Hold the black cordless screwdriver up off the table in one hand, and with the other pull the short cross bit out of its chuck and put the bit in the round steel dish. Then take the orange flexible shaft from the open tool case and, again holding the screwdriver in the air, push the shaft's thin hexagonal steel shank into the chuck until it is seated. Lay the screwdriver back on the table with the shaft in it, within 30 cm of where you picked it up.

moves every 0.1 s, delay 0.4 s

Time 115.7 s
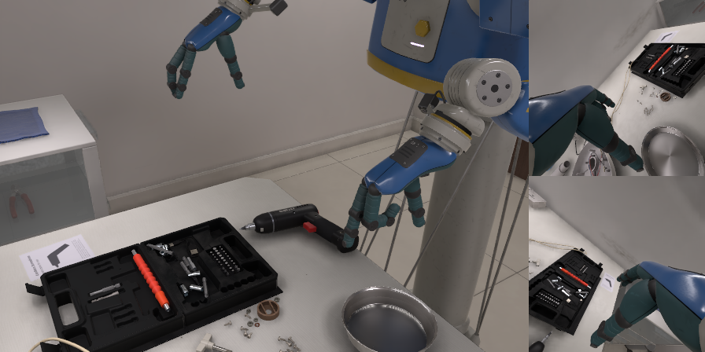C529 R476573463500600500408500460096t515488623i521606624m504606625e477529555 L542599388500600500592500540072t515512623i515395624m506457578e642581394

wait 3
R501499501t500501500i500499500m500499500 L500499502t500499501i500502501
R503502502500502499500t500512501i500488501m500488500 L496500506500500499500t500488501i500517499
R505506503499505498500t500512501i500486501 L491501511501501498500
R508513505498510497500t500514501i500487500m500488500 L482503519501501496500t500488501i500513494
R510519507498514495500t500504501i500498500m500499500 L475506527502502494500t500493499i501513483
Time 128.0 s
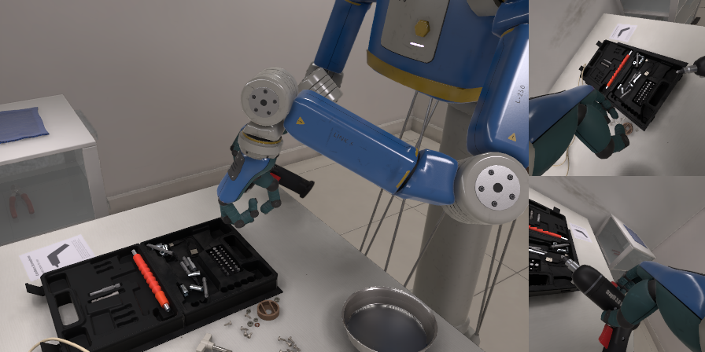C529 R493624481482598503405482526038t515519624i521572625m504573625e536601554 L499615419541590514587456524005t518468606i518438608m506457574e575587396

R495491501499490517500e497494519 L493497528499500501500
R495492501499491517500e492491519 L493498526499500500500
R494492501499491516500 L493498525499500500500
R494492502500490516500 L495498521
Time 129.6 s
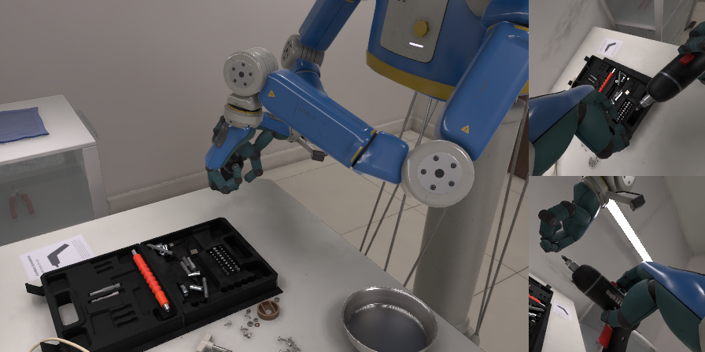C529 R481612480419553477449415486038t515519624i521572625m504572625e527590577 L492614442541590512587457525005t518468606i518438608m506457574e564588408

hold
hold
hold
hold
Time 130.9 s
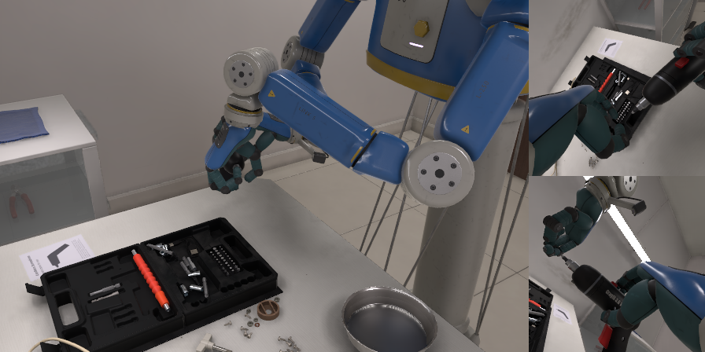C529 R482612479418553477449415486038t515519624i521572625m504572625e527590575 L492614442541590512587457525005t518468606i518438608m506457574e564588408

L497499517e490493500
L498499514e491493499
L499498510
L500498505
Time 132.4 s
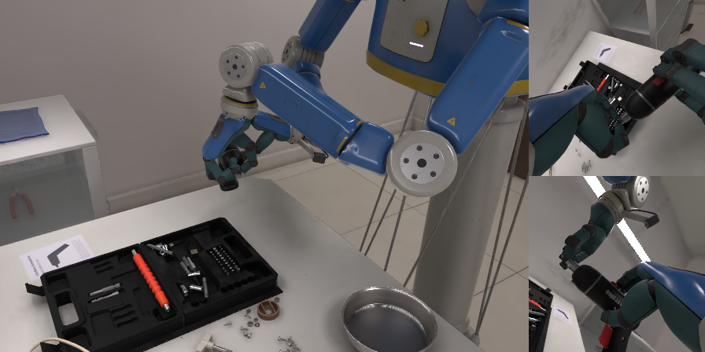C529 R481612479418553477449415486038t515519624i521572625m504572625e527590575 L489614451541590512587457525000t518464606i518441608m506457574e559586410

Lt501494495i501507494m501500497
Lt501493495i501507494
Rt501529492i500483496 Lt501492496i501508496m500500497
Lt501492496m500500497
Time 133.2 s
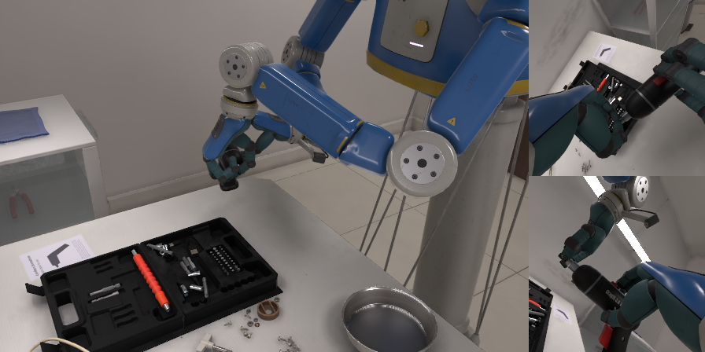C529 R481612479418553477449415486038t515519624i521572625m504572625e527590575 L489614451541590512587457525000t518463605i519447607m506457570e559586410

Lm500500497
hold
hold
Lm500499498
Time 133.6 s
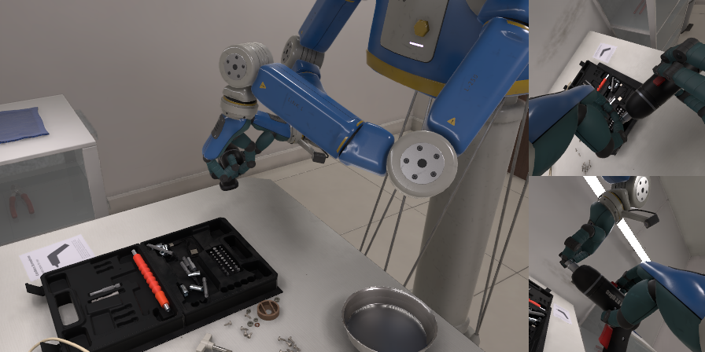C529 R481612479418553477449415486038t515519624i521572625m504572625e527590575 L489614451541590512587457525000t518462606i519447608m507457566e559586410

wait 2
L502498499
L502498498
L502498497
L502499496
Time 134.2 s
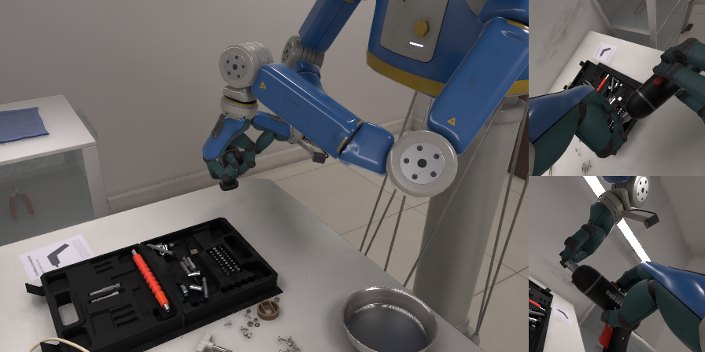C529 R481612479418553477449415486038t515519624i521572625m504572625e527590575 L489614451541590512587457525000t518462606i519447608m507456563e559586410

L502499496t501489494i502510493m500499500
L502499496t502487493i503512492
L503498496t502485491i503514490
L503499495t502483489i503516488
L503499495t502481487i504518486
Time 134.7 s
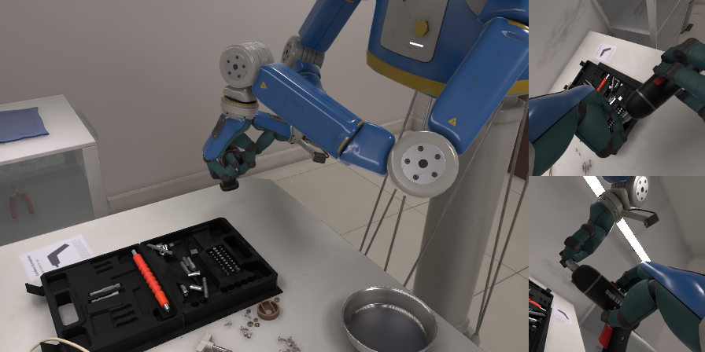C529 R482612478418553476449415486038t516519624i521572625m504572625e527590575 L490614450541590512587457525000t518462606i519447608m507456563e560586410

L502499495t502480487
L502499494t502480486i504519485
L503499494
L503499493t502479485
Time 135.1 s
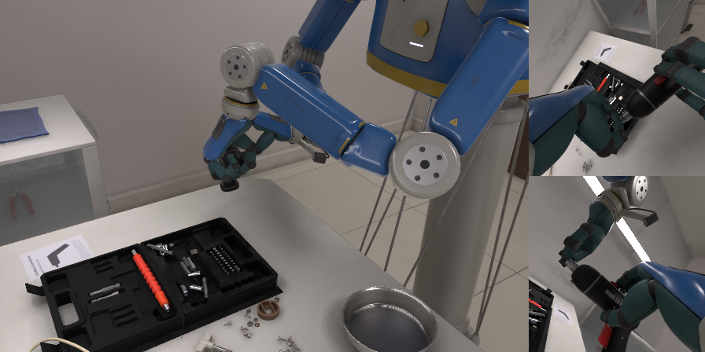C529 R482612478418553476449415486038t516519624i522572625m504572625e527590575 L490614450541591512587457524000t519462606i519447608m507455563e560586409

L503499493
L503499493
L503498497t501482486i504517486
L502498497t501486490i503514490m500500499
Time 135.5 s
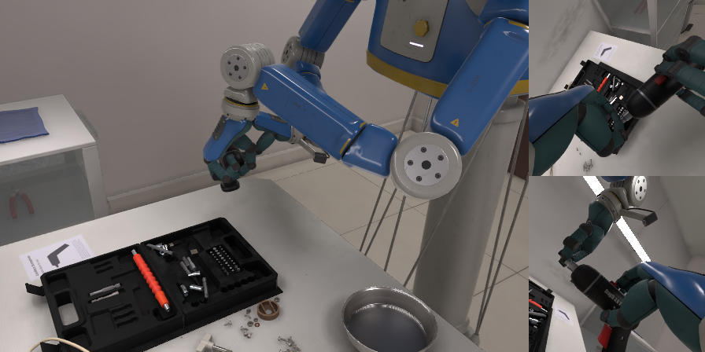C529 R482612478419553476449415486038t517519624i522572625m504572625e527590575 L490614449541591512587458524000t519462606i519448608m507455563e560586409

L502498495t500489493i502511493m500499498
L503499493t500492495i502509495m500500499
L504499491
L504499491
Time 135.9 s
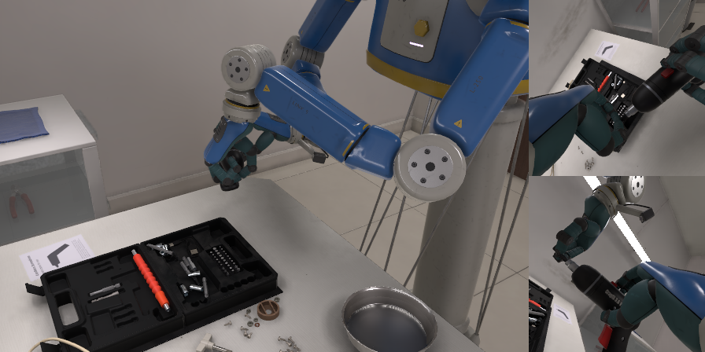C529 R481612479418553477449415486038t516519624i521572625m504572625e527590575 L491614447541590512587457525000t519461606i519448608m507455563e561586408

L504498492
hold
hold
hold
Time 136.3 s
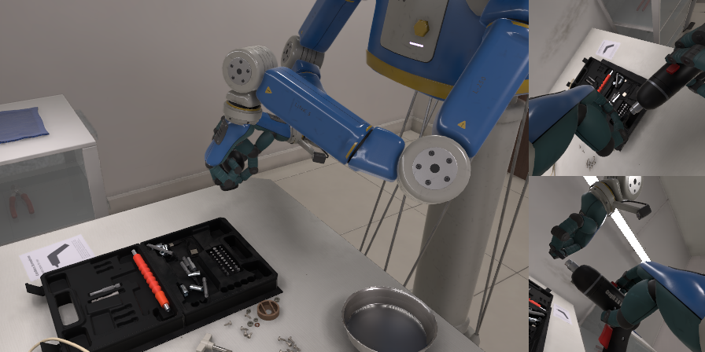C529 R481612479418553477449415486038t515519624i521572625m504572625e527590575 L491614444541590512587457525000t519461606i519448608m507455562e563586406

L507499495
L515499489
R502499500501500498500 L526500480499500501500
R502500500502500495500 L535501473499499502500
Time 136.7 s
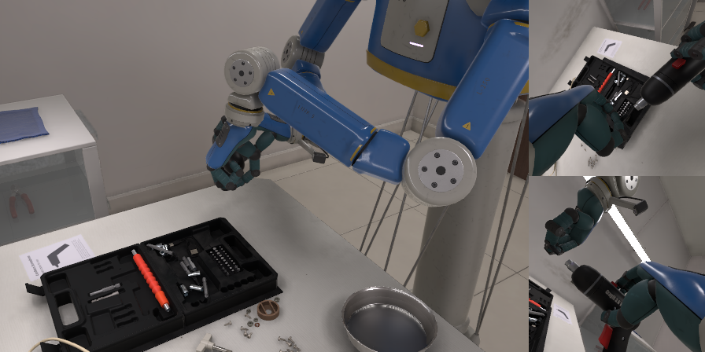C529 R481612479418553477449415486038t515519624i521572625m504572625e527590575 L492614443541590512587457525000t519461606i519449608m507455562e563586405

R502502501503499491500 L541506467498496504500
R501504501505499487500 L543510464497494506500
R501506502506499484500 L543514464496493508500
R501507503506499482500e492494504 L542515464496493509500
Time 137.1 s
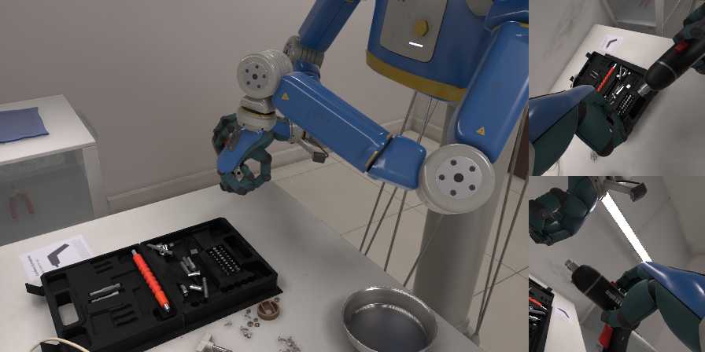C529 R481613479420556477447417485038t515519624i521572625m504572625e527590576 L500615436540591511587459526000t519461606i519449608m507455562e573588400

R501507503506498482500 L542516465496492509500
R500507502507498482500 L541516465495492509500
R500507502507499482500 L541517465495492509500
R500507503507499482500 L541517464495492509500e568480498
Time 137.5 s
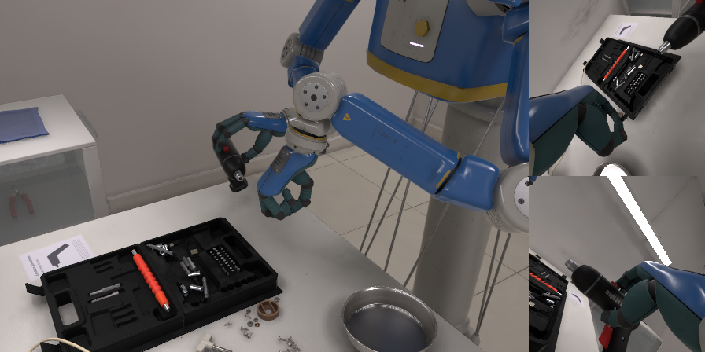C529 R482616480434573481431431478038t515519624i521572625m504572625e526588578 L517620421529595510589470535000t519461606i519449608m507455562e598590392

R500508503506499482500 L541517464495492509500e565476502
R499508503506499482500 L541517465495491509500
R499508502506499482500 L538519468496492508500
R499508503507498481500e483492495 L535523471496493507500
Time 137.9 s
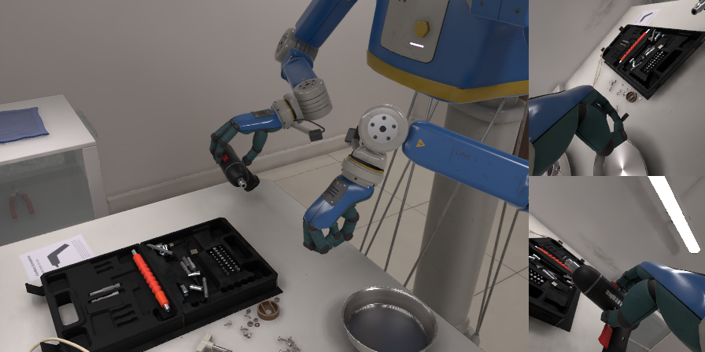C529 R482621481455588487416453471038t515519624i521572625m504572625e522586578 L533627406515599507587483547000t519461606i519449608m507455562e626585390

R499509503507498481500e482491494 L526531479497495506500
R498509503507499482500e484492493 L516537487498497504500
R499509502506499482500e486494492 L507537495
R499509502506499482500e486494491 L502531499
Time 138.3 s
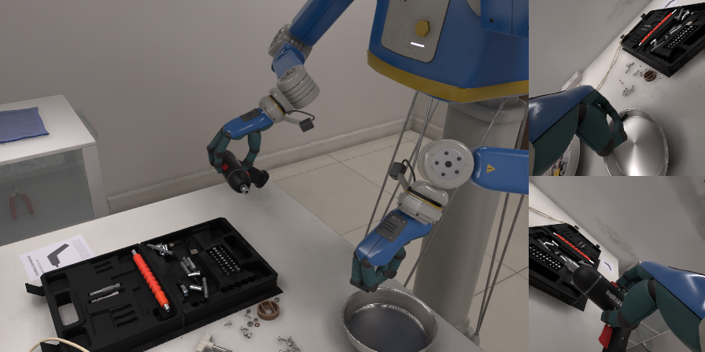C529 R483626482479598495408479467038t515519624i521572625m504572625e517583577 L547636393504600502582496557000t519461606i519449608m507455562e649576394

R499510503506499481500 L500521501t499491494i502508494m500500501
R499509503507499482500 L501510501
R499511502506498482500 L501503501
R500514502506498483500 L501500501
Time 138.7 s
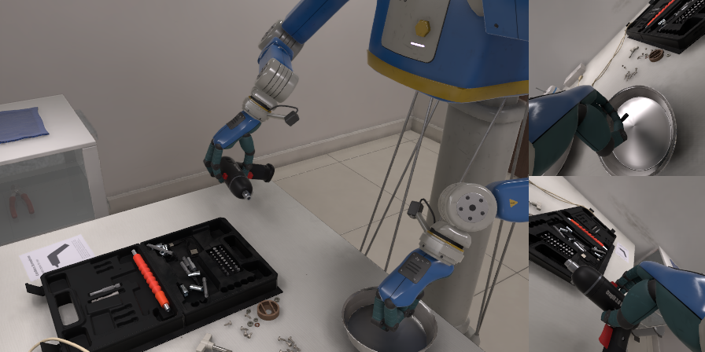C529 R483630483505600504407506464038t515519624i521572625m504573625e511580574 L551650389500600501581500559000t519461606i519449608m507455562e652578400

R500521502505499487500
R500528502503500491500
R501531501501500495500
R501529501
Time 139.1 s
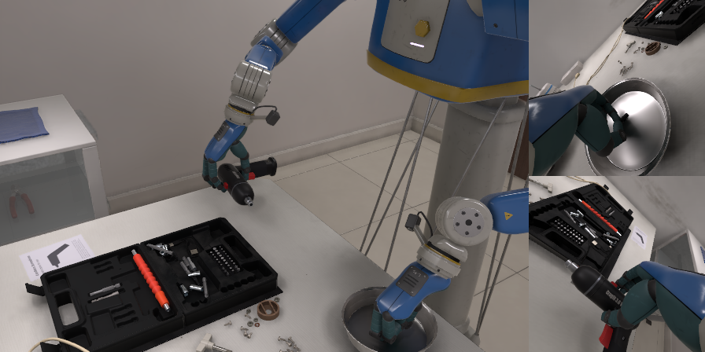C529 R483636484529595513412532464038t514519624i521572625m504573625e507579570 L551653389500600500581500559000t517461606i519448608m507455562e651579401

R501520501
R501510501
hold
R501501501
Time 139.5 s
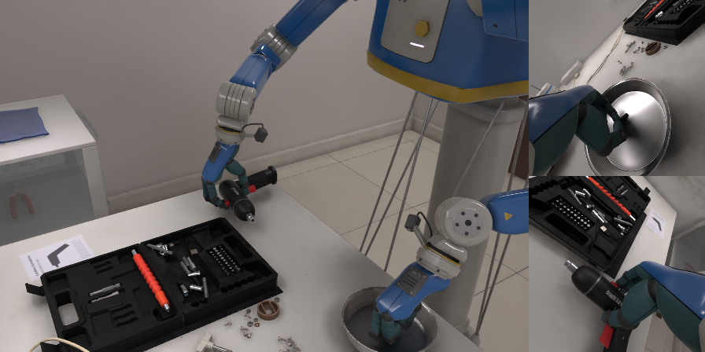C529 R484648484537591516416540465038t514519624i521572625m504573625e508582566 L551653389500600500581500559000t517461606i519448608m507455562e651579401

hold
hold
hold
hold
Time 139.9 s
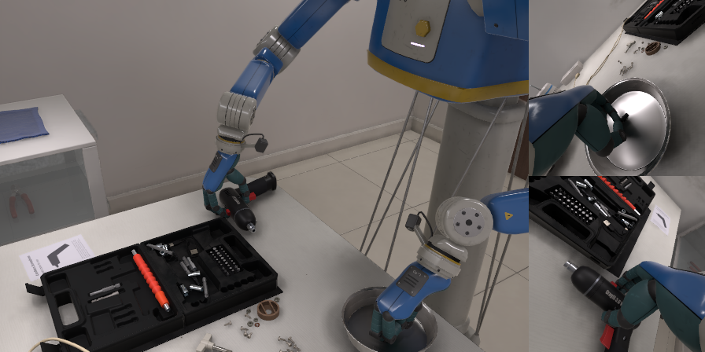C529 R484651484537592516416540464038t514519624i521572625m504573625e509583566 L552653389500600500581500559000t517461606i519448608m507455562e651579401

Rt504529492i499482495m501490497
L499499501
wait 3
Rt501515497i499491498m500495499 L500499501
Rt499500500i500499500m500499500 Lt500493495i501506496
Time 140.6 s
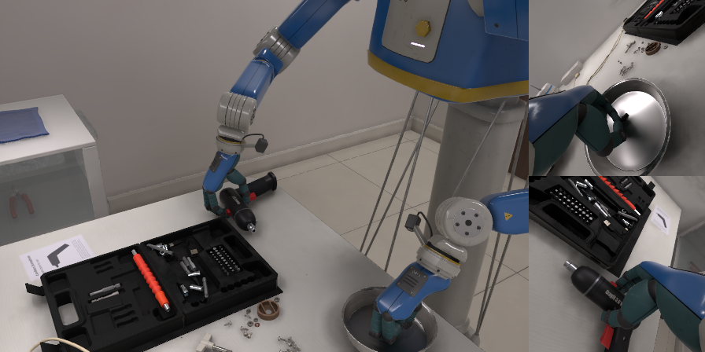C529 R484651484537592516416540464038t515519624i521572625m505572625e509583566 L551654389500600500581500559000t517461606i519448608m507455562e651580401

Rt500498500i500502500m500502500 L500500501t500498499i500502499
Rt500497500i500505500m500505500 Lt500501500i500499500
Rt500492500i500512500m500511500 L501500501t500503500i499497500
Ri500515500m500513500 Lt500506501i499494500
Rt500496500i500515500m499513500 Lt501507500i499490500m500501505
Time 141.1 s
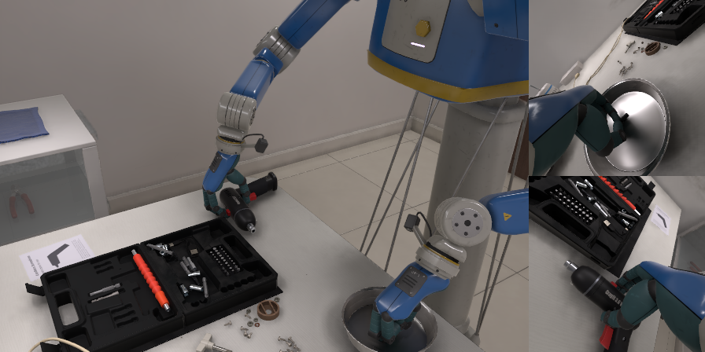C529 R484651484537592516416540464041t515516624i521572625m505573625e509583566 L551654389500600500581500559000t517461606i519448607m507455562e651580402

Rt501500500i500514500m499511500 Lm500501506
Ri500513500 Lm500500506
R499501502i501512500m499507501 L499496500t500501500m500500506
R499493502t500501500i501512501 L499488500m500501505
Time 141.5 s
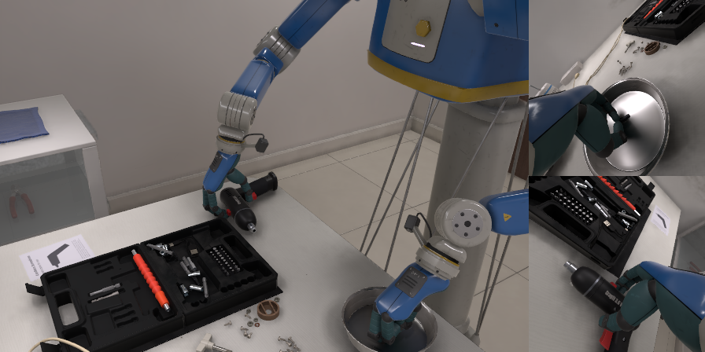C529 R484650484537592515415540464055t515509625i521578625m505581624e509583566 L551654389500600500581500559001t517465606i519444607m507455563e651580402

R499483502m500505502 L499477500m499501504
R500470502i500506500m500499501 L500466501
R501462501i500494500m501494500e489487504 L501460501m500500501
R502465501i500491500 L502465502
